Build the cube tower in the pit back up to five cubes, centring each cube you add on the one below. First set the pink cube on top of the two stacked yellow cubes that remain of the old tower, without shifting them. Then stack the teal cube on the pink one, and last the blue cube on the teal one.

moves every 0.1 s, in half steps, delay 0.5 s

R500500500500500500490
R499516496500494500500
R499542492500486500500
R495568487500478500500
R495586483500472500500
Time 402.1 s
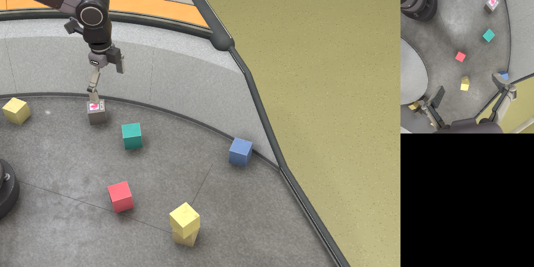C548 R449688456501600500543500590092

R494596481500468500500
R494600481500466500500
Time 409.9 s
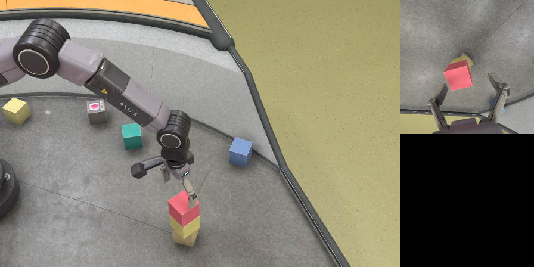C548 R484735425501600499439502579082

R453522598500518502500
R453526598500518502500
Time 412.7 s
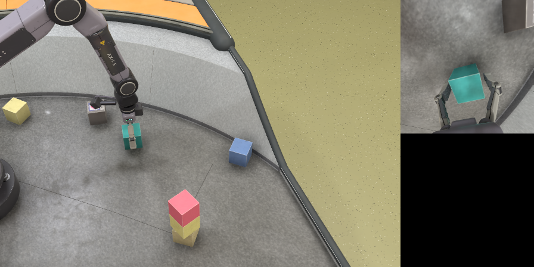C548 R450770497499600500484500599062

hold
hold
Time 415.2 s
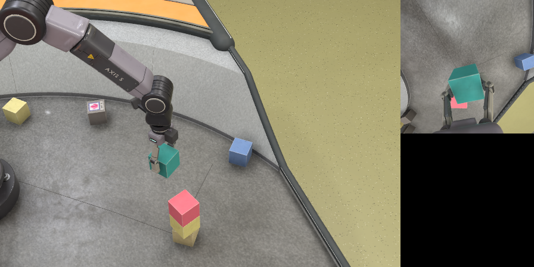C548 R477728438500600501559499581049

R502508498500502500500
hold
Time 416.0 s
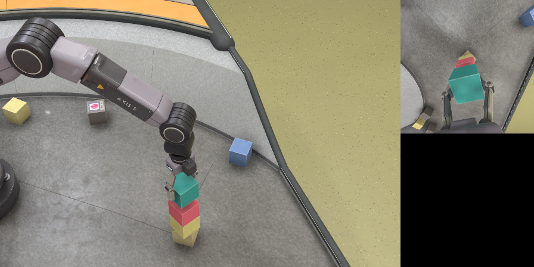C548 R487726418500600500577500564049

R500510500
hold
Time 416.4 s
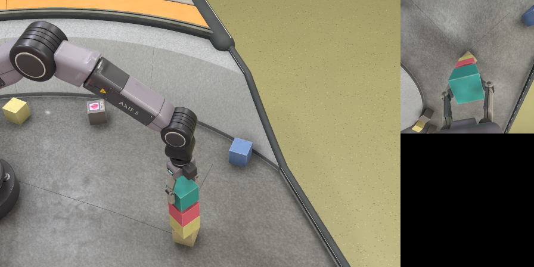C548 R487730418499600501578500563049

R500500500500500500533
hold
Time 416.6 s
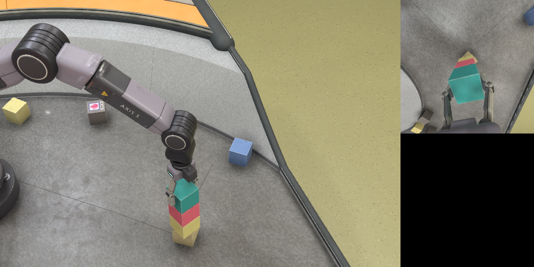C548 R487731418499600501578500563049

hold
hold
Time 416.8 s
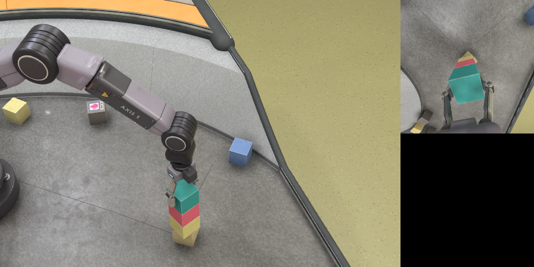C548 R487732418499600501578500563049

hold
hold
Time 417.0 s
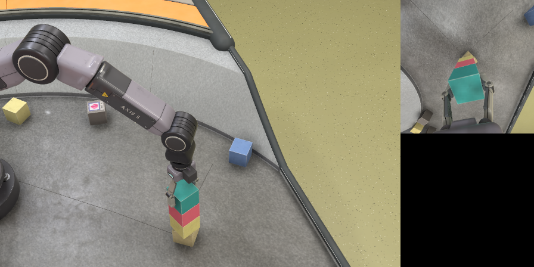C548 R487732418499600501578500563049

hold
hold
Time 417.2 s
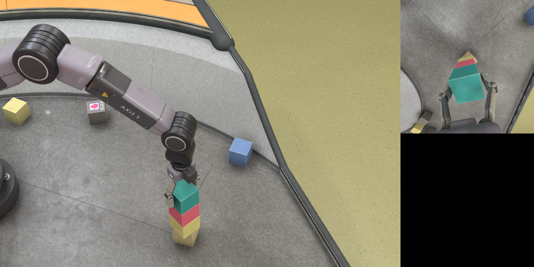C548 R487732418499600501578500563061

hold
hold
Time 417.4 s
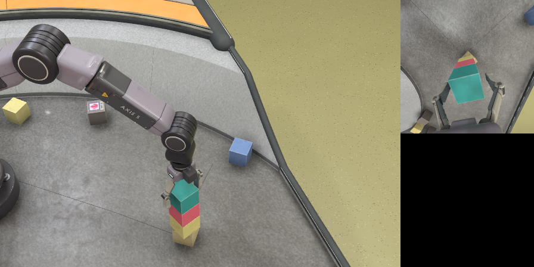C548 R487732418499600501578500563078

R501472504
R504446511498498500500
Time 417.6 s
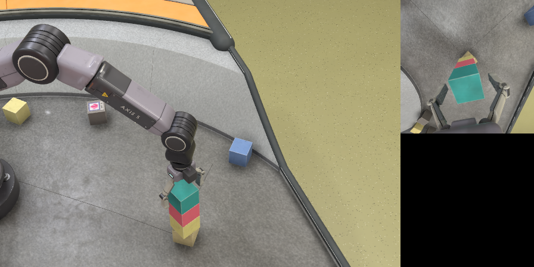C548 R487732418499600501578500563082

R513438536495494495500
R520450565492490491500
R524474587492486487500
R528500595489482486486
R530518596489482484500
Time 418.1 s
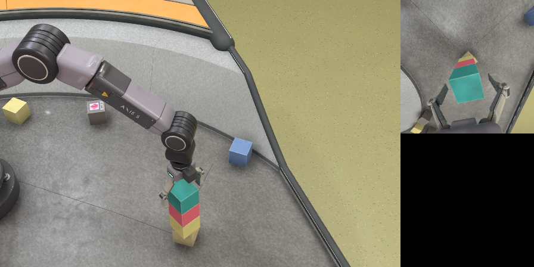C548 R487730419499600501578500563082

R532526596489482484500
R532534594489484484500
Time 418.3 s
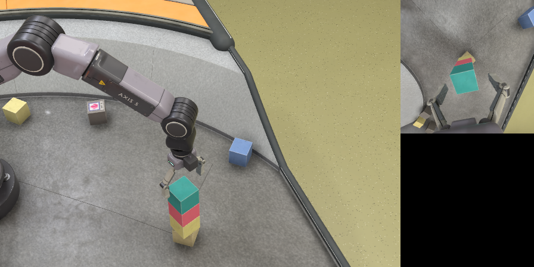C548 R488723422501600499576500565082

R531538592489484484500
R533542590489482484500
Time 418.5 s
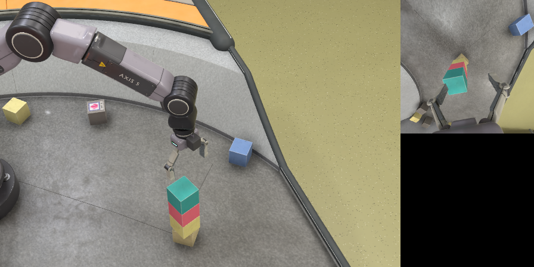C548 R490720431505600496573499568082

R536548587489482484500
R538552583489482484500
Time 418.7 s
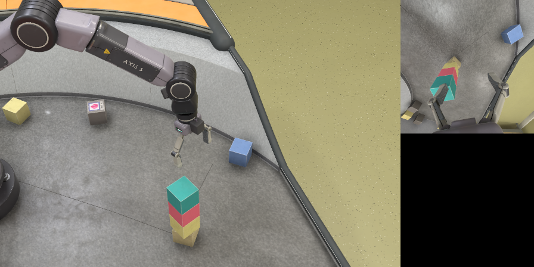C548 R494722441511599492568498573079

R539556578489482484500
R541564570489482484500
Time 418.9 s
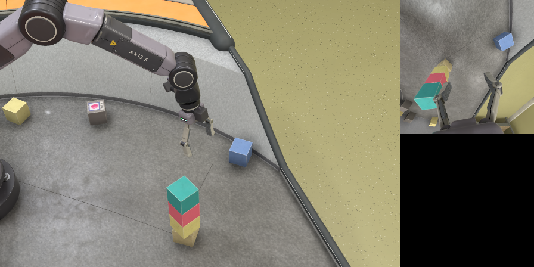C548 R497725451518598489563497577068

R541570559489484486500
R538566540490486488500
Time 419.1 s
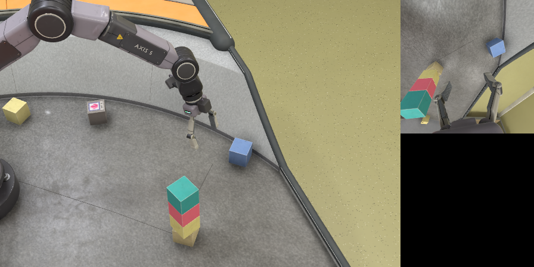C548 R501729461524596486558497581068

R532556519492488489500
R521538506497492492500
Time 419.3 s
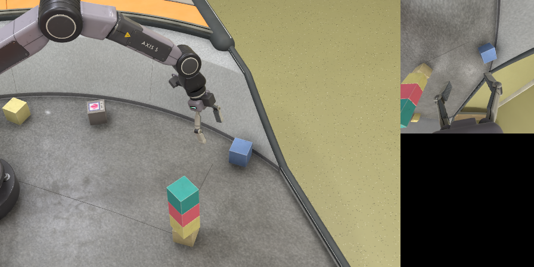C548 R505735470531594484552498585068

R510520500497496494500
R504506499
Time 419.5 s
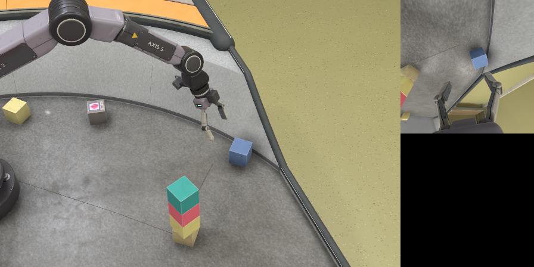C548 R509741477537591482547498588068

hold
hold
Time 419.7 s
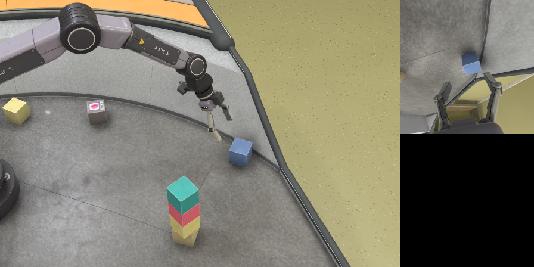C548 R513749482542589481542500591068

hold
R513518495502500502500
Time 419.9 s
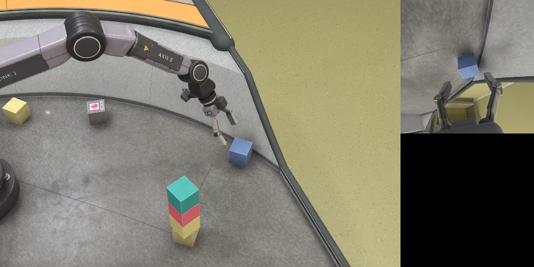C548 R516753483545587481539500592068

R525536493
R529548491502500500500
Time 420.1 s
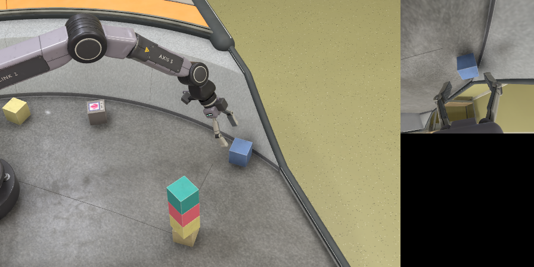C548 R516754483546586480538501592068

R526548489502500500460
R521538490500500500460
R513524494500500500460
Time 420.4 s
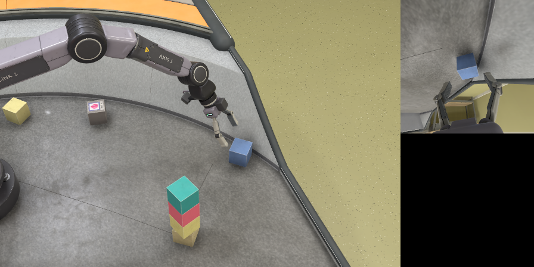C548 R516754483546586480538501592068

R506510499500500498460
R502504500500500498460
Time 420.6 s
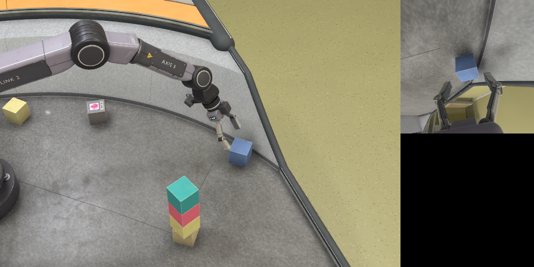C548 R519758482546587481538500592068

R500500502500500500490
R500502500500500500490
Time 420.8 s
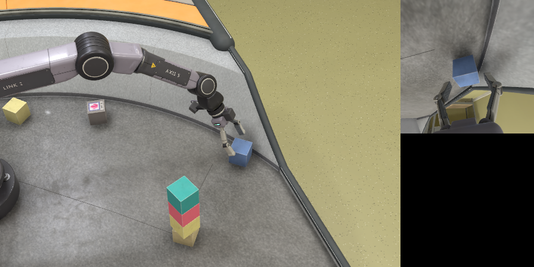C548 R522763481546587481539499592067

R500502500500500500490
hold
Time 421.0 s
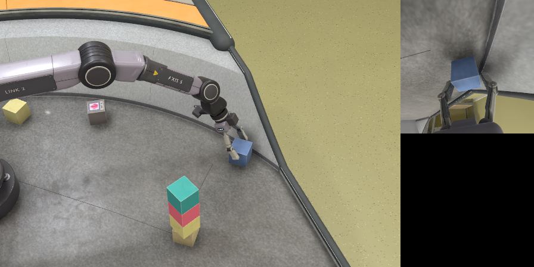C548 R523765480546587481539500592054

hold
hold
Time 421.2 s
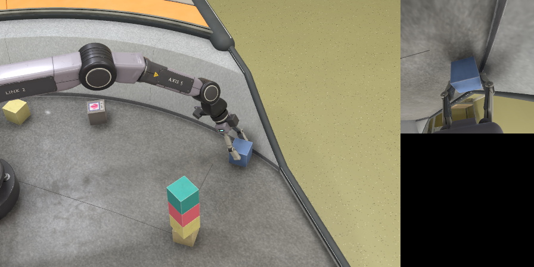C548 R523766480546587481539500592049

R497472494500502500500
R492442487500504500500
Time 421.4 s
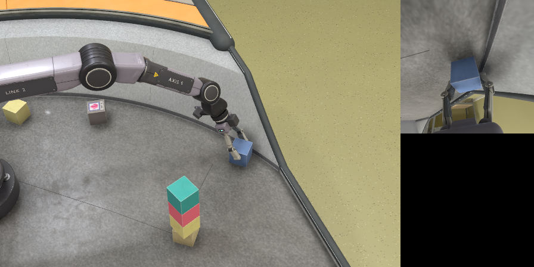C548 R523766480546587481539500592049

R485416472500510500500
R474412456500516500500
R467410445500518500500
R464414437498516500500
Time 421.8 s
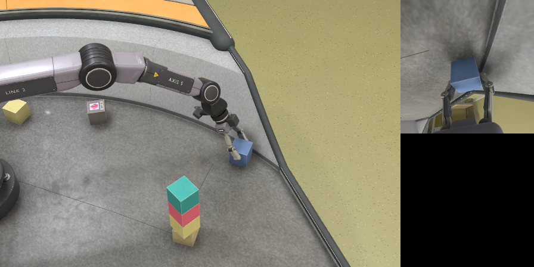C548 R523766480546587481539500592049

R461420434498516502500
R459422432500518502500
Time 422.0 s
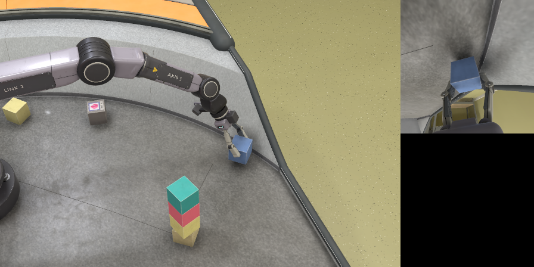C548 R523760479546587481540499592049

R457426431500518500500
R456428427500516500500
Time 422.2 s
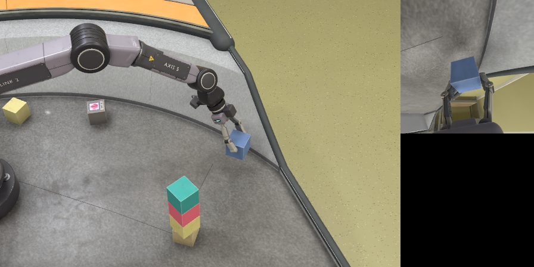C548 R520751475545587478545499589049

R456432425500516500500
R454436425498516500500
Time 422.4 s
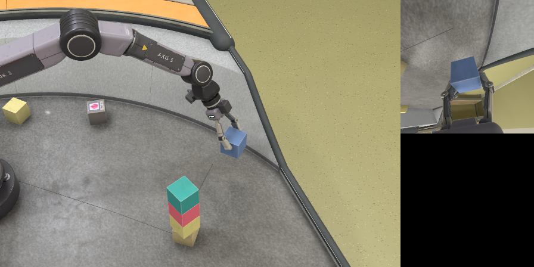C548 R516742468544586475550500587049

R453440421498518500500
R450444418500518502500
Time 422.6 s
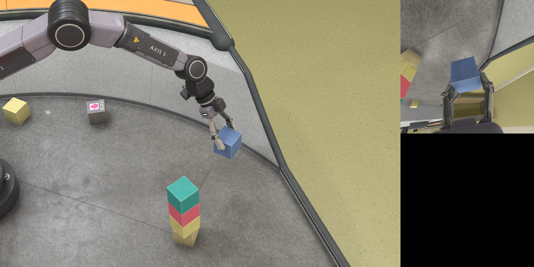C548 R512733461542587473555500583049

R450452416500516502500
R450462416500516500500
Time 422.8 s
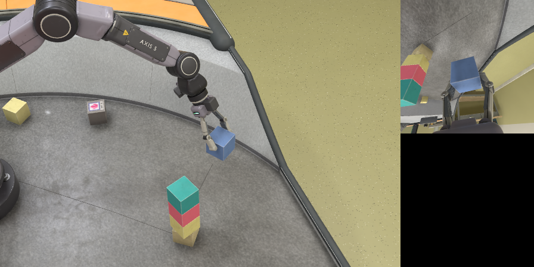C548 R507726453540587470560499580049

R456482427498514500500
R465500441498512500500
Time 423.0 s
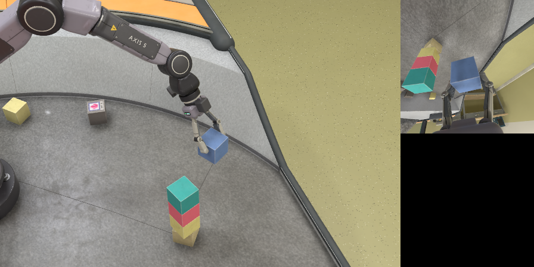C548 R502719445538587468565500576049

R479510465
R491510485500504500500
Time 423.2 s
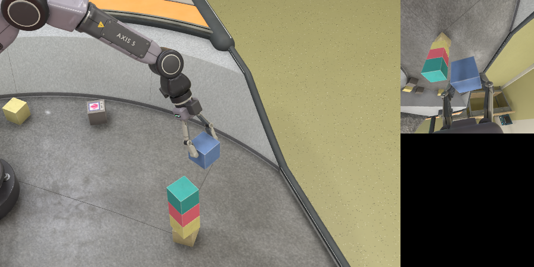C548 R497713437536587465570500572049

hold
hold
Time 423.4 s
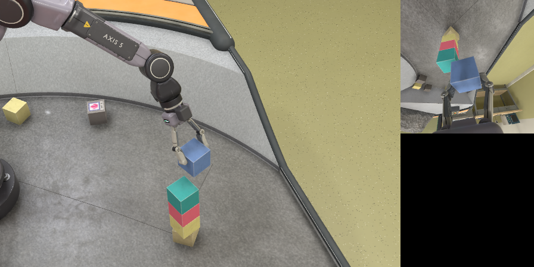C548 R491709428534587463574500568049

hold
R500512498502498500500
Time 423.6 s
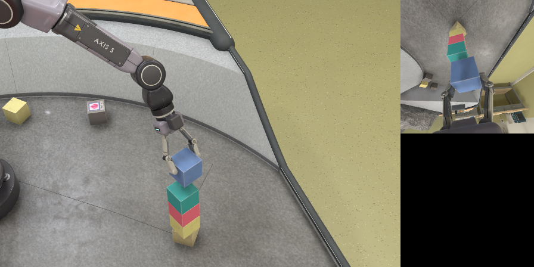C548 R488708421532587461577500564049

R500524498
R500526498
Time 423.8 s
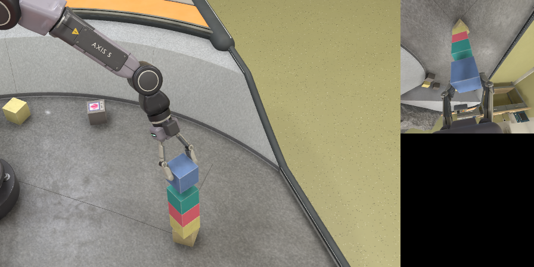C548 R486710419531587461577500563049

R500522500
R500516500502500500500
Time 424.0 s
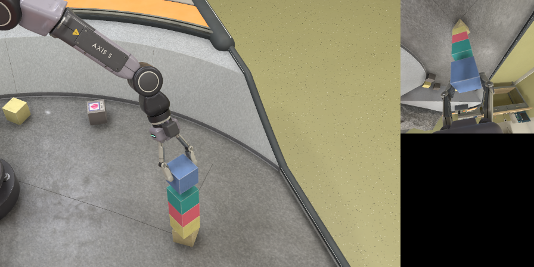C548 R486710419531587461578500563049

R500510500
hold
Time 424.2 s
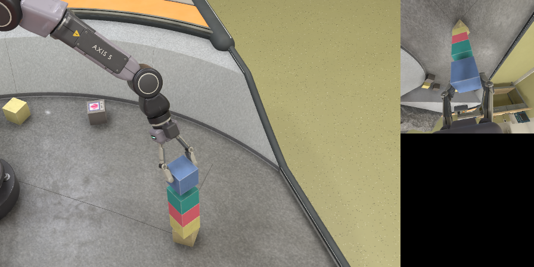C548 R486711419532587462577500564049

R500502500
hold
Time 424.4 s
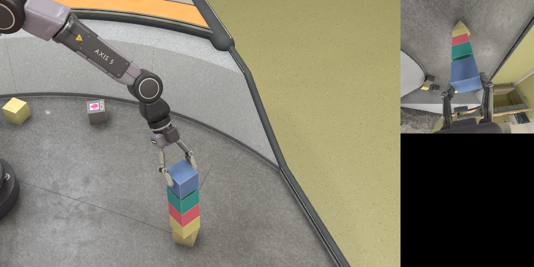C548 R486714419532587462577500564049

hold
R500500500500500500533
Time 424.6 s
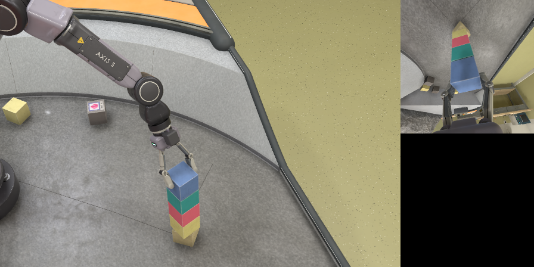C548 R486716419532587463577499564049

hold
hold
hold
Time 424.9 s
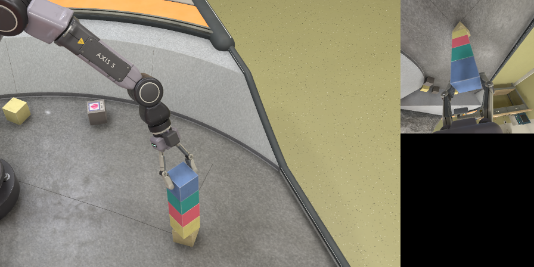C548 R486716419532587463577499564049

hold
hold
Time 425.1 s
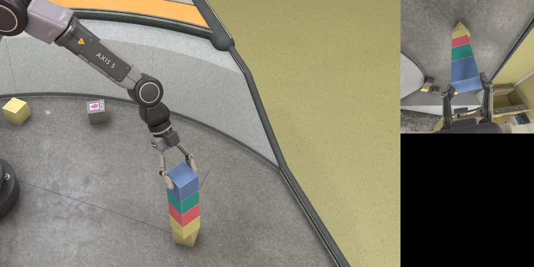C548 R486716419532587463577499564049

hold
hold
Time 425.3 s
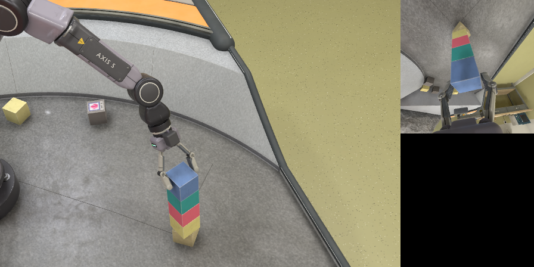C548 R486716419532587463577499564061

R495488505
R488468514
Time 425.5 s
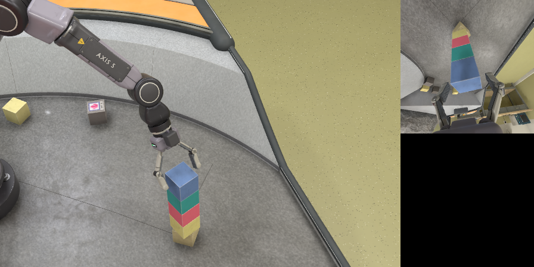C548 R486716419532587463577499564078

R476446525
R463434531
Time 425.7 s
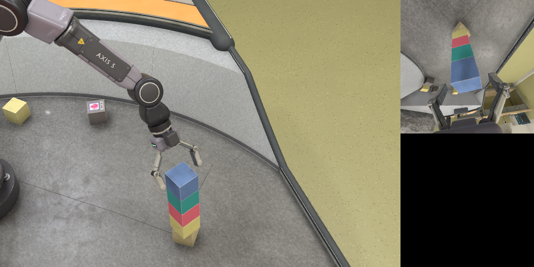C548 R486716419532587463577499564082

R449432532
R432442531
R429458525
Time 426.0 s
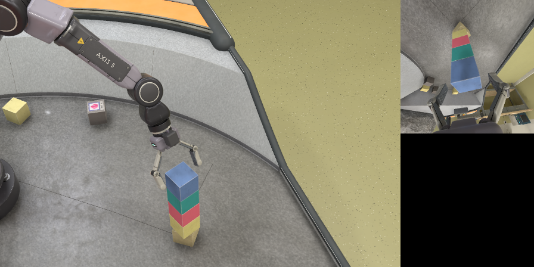C548 R486715419532587463577499564082

R436474518
R455486510
